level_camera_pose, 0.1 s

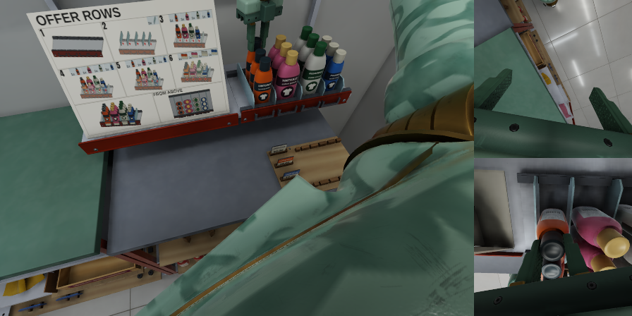R 57 327 608, 0 100 0, 87 1 50, 29. L -474 106 -103, -1 100 0, -40 0 -92, 110. Base. Head -41 56. Camera 1456, 0 83 55, 100 0 0
R514582402500600500587501550029 L381527224499600500460500408110 B500500500 E500500

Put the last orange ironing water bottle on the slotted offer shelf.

R514584402499600500587501550000
